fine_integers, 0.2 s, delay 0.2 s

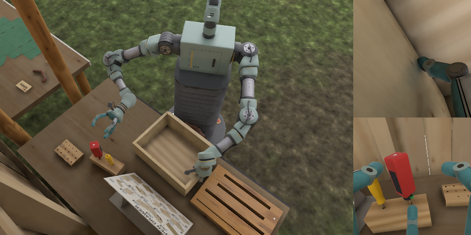R 522 -480 959, 93 -37 1, -27 -69 -67, 90, tips 0 -53 147, 46 27 146, -45 27 147. L 619 74 809, 0 -1 -100, -53 -85 1, 7, tips 0 16 146, 4 -8 143, -5 -8 142. Base. Camera 1082 -9 2141, -51 -7 -86, -17 99 2
52237,-48014,95893,-17477,10855,-20394,9032,0,-5308,14654,4643,2678,14647,-4542,2693,14674,61938,7428,80893,30084,-8674,117,713,0,1594,14645,385,-809,14309,-535,-820,14233,0,0,0

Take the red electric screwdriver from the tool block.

53810,-49405,96826,-16525,3663,-22642,9054,0,-5278,14650,4676,2726,14648,-4561,2713,14673,61821,7242,80710,30117,-8666,111,4622,0,-2553,11296,-3018,1790,9910,2862,1684,10033,-1,-3,-1
